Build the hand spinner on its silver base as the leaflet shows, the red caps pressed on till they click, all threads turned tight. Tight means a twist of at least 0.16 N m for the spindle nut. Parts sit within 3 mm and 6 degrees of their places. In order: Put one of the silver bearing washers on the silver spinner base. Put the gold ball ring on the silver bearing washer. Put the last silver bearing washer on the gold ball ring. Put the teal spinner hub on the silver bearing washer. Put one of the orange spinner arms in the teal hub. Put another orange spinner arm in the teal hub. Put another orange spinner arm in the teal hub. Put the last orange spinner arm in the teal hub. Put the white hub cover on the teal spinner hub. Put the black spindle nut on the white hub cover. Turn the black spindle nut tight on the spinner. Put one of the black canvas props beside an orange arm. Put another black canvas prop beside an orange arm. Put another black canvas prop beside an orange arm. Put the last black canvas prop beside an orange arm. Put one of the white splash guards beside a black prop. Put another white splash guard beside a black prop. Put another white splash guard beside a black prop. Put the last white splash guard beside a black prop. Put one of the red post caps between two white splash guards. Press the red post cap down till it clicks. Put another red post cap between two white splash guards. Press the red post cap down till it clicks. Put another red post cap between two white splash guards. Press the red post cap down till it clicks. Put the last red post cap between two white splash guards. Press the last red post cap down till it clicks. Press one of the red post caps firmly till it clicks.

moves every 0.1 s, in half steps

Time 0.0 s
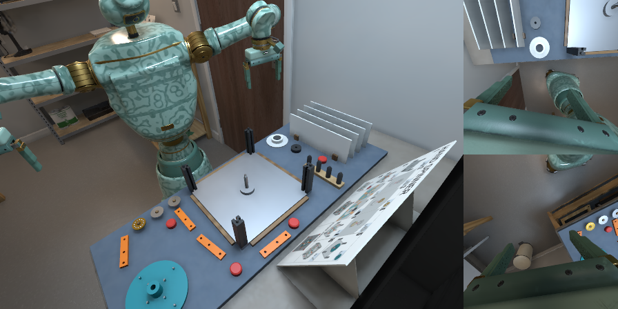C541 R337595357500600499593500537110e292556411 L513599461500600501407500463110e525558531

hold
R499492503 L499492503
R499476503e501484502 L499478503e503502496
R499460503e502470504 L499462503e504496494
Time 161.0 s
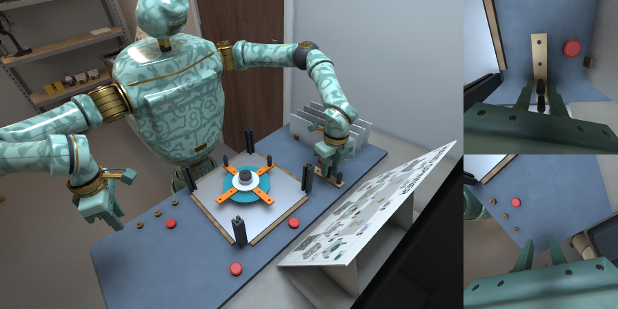C541 R413616330501600500532499405030e343569351 L559652390500600501592500540031e551577459

hold
hold
hold
L498498501499500498470
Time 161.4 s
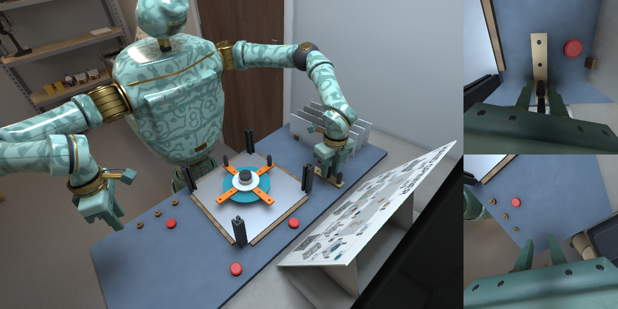C541 R413616330501600500532499405030e343569351 L559653390500600501592500540028e551578459

hold
L501498502500500500500
hold
L500490500
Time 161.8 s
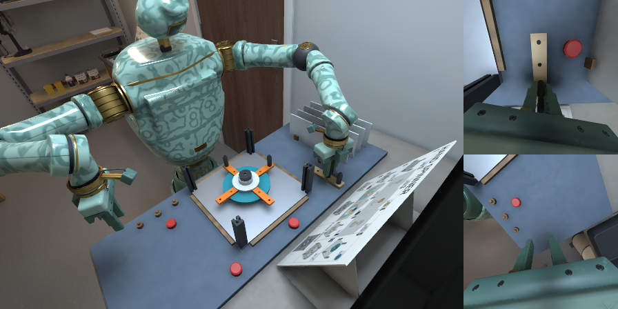C541 R413616330501600500532499405030e343569351 L559653390500600501592500540015e551578459

L498476501
L498452501
L501426502
L496408500
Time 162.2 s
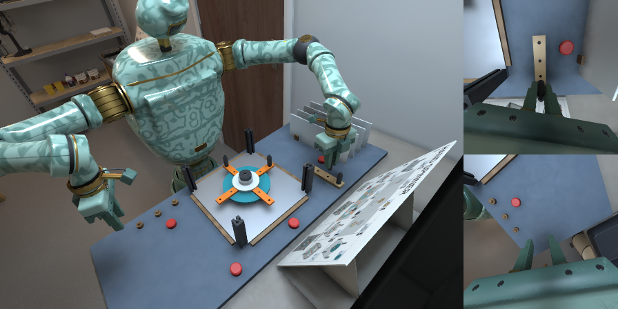C541 R413616330501600500532499405030e343569351 L559641390500600500592499540015e551572460

L483402497500504500500
L457408490500510500500
L424418481501518502500
L397438475501526502500
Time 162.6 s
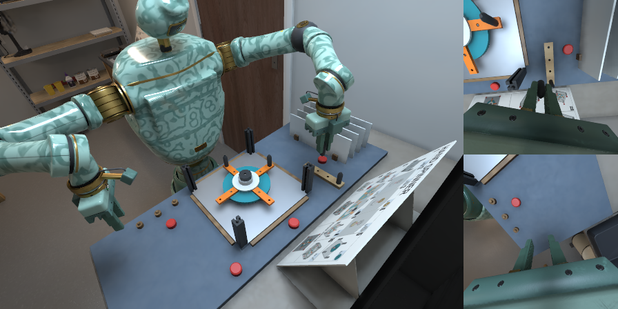C541 R413616330501600500532499405030e343569351 L548622387500600500595500531015e549562460

L383468470500530500500
L379490470500530500500
L378498468500530500500
L378498468501530502500
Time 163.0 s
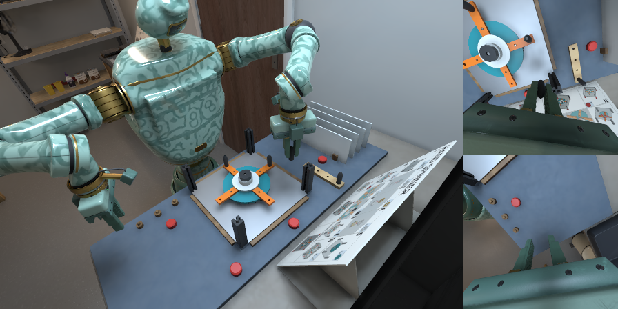C541 R413616330501600500532499405030e343569351 L522620380501600501600499509015e543558451

L378500468501530502500
L379500470498530501500
L379500470498530501500
L379500470500530500500
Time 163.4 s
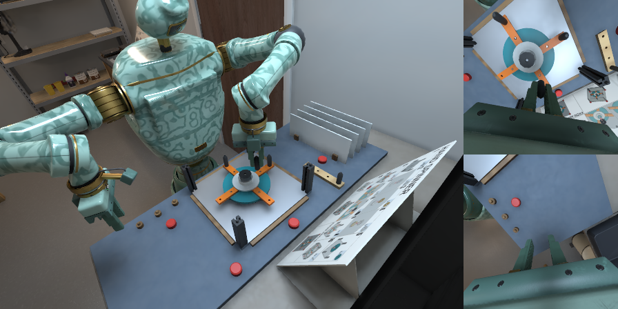C541 R413616330501600499532499405030e343569351 L497620373501600501599499487015e532557438

L379504470500530500500
L383522470498528501500
L394548474498526501500
L419568479499520503500
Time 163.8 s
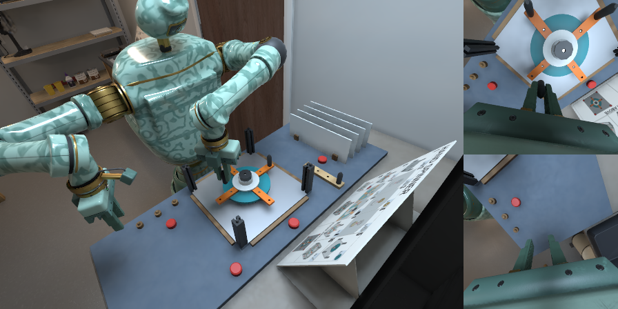C541 R413616330501600499532499405030e343569351 L473627367501600501594499467015e517561426

L452572488499512503500
L479558494498506501500
L496536500
L498518501
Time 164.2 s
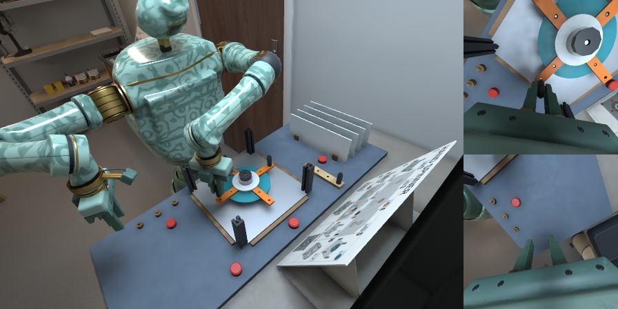C541 R413616330501600499532499405030e343569351 L469638366500600500593500463015e512568422

hold
L500502500
hold
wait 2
L501504502
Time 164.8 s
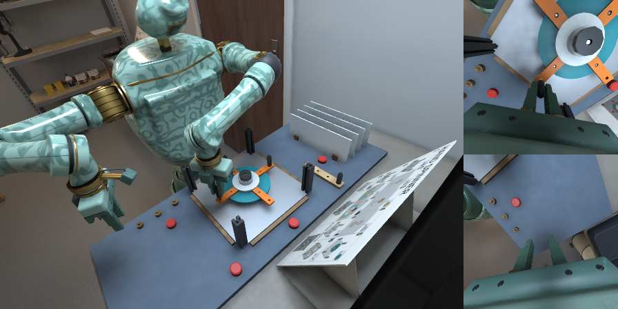C541 R413616330501600500532499405030e343569351 L469638366500600500593500463015e512569422

L503510501502500499500
L501512502
L498510501
L500510500
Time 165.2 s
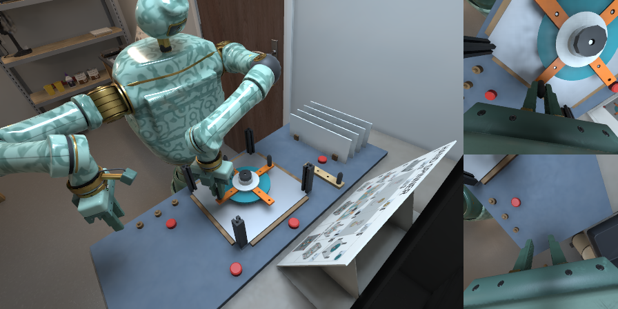C541 R413616330501600500532499405030e343569351 L469641366501600501593500463015e512570421

L500510500
L501508502
hold
hold
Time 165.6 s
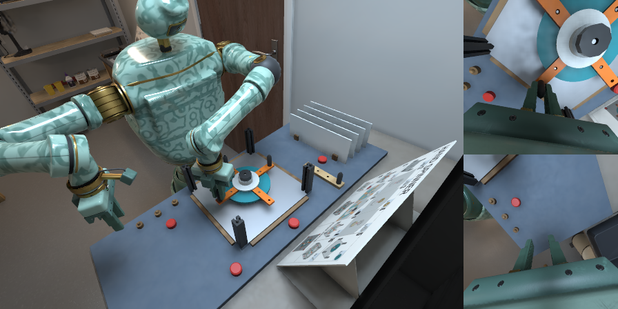C541 R413616330501600500532499405030e343569351 L469642366501600501593500463015e512571421

hold
L498498501500500500516
hold
hold
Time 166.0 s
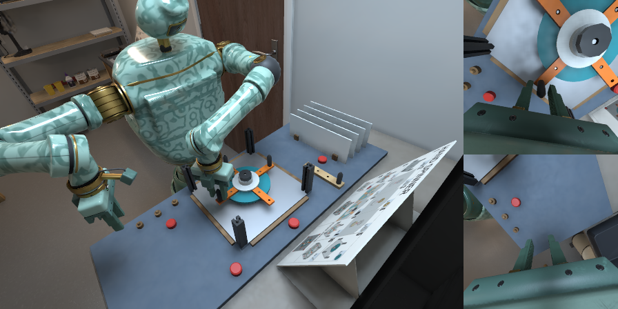C541 R413616330501600500532499405030e343569351 L469642366501600501593500463031e512571421

L501500502
L501492502
L501478502
L505454502500498500500
L514426502500496500500
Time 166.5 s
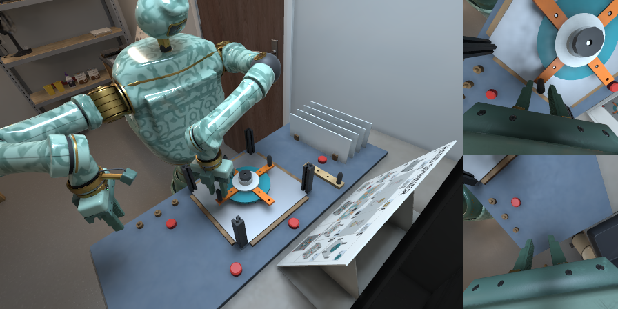C541 R413616330501600500532499405030e343569351 L469638366501600501593500464031e512568422

L538418506500488500500
L573430513500476500500
L602454517500468500500
L615478522500464500500
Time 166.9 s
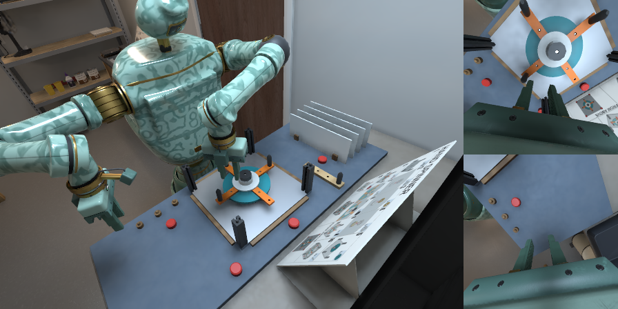C541 R413616330501600500532499405030e343569351 L483624368500600501598500478031e521559429

L620494522500464500500
L621500521500462500500
L623500520502462499500
L621498521502462499500
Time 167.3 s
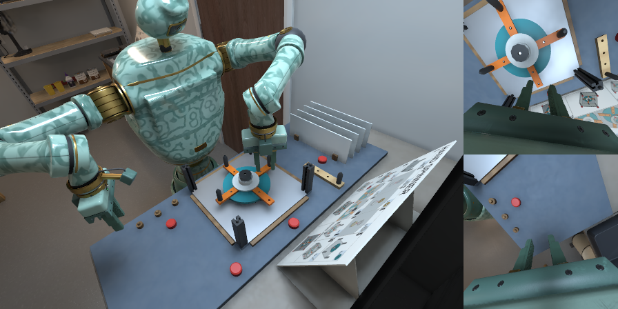C541 R413616330501600500532499405030e343569351 L509623373500600501600500506031e534559440

L619498520500462500500
L621500521499462498500
L621502521499462498500
L621506521500464500500
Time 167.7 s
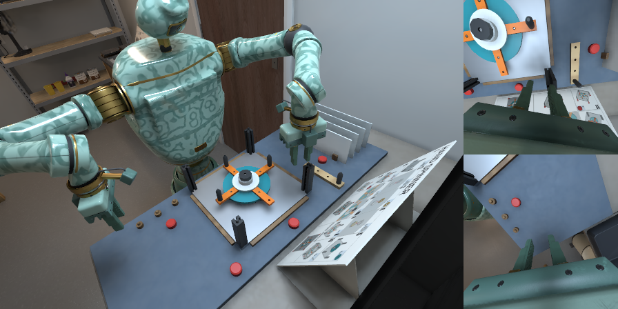C541 R413616330501600500532499405030e343569351 L534623377500600500594500533031e542561449

L619524520500464500500
L617550521501464497500
L604568516501468497500
L579570513499474498500
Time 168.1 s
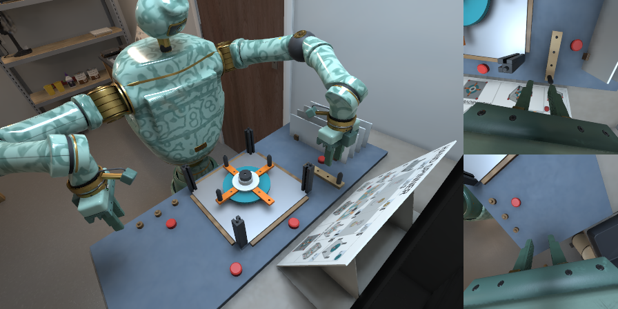C541 R413616330501600499532499405030e343569351 L559632381500600501583500556031e545568451

L551558509499484498500
L522534505
L504514500
L497504499
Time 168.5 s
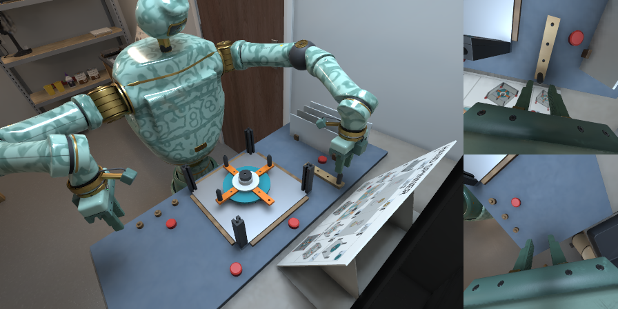C541 R413616330501600499532499405030e343569351 L565641383500600501579499562031e546573451

L498502501
hold
L500500500
hold
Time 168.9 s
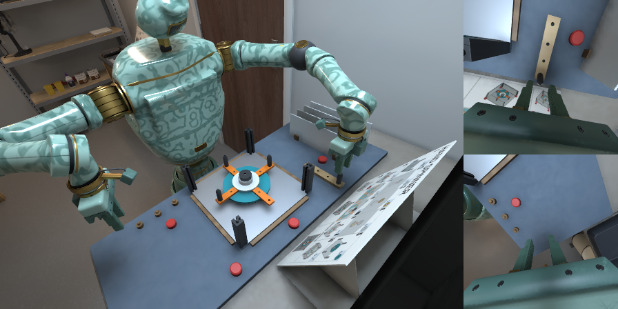C541 R413616330501600500532499405030e343569351 L565641383500600501579499562031e546573451

hold
hold
L498502501
L498508501
L498516501
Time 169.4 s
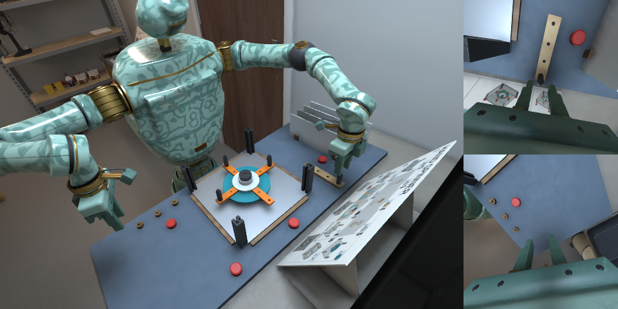C541 R413616330501600500532499405030e343569351 L565642382500600501579499562031e546574451

L500524500
L500534500
L500538500
L498534501
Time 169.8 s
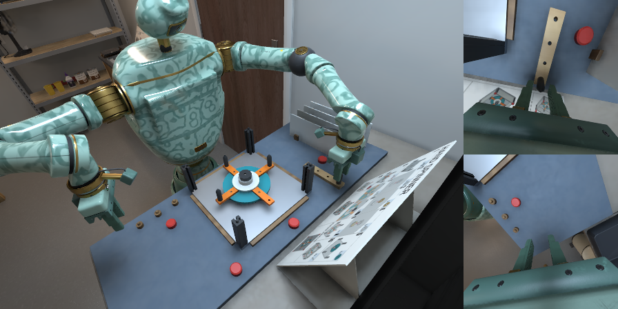C541 R413616330501600500532499405030e343569351 L565650382500600501579499562031e546578450

L498526501
L500514500
L501504502500498500500
hold
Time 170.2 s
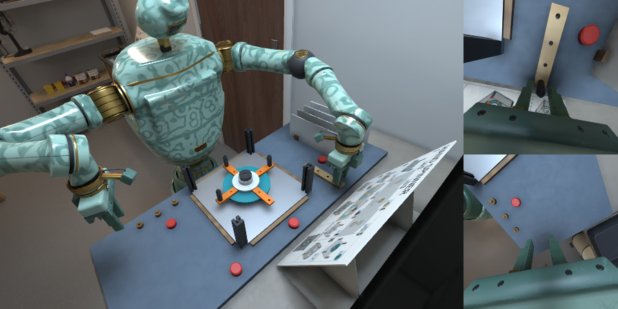C541 R413616330501600500532499405030e343569351 L565653382500600501578499562031e545580449

L499498503
hold
hold
L500498500500500500470
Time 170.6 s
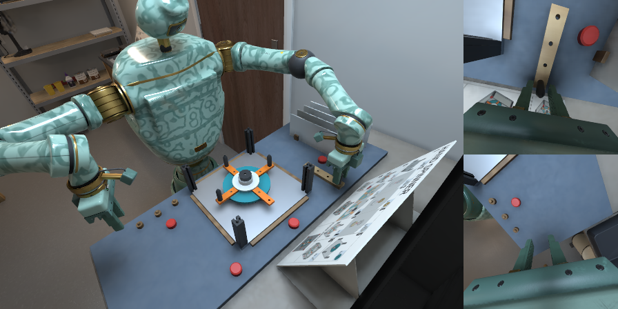C541 R413616330501600500532499405030e343569351 L565652382500600501578499562031e545580450

hold
hold
hold
L498498501
L498484501
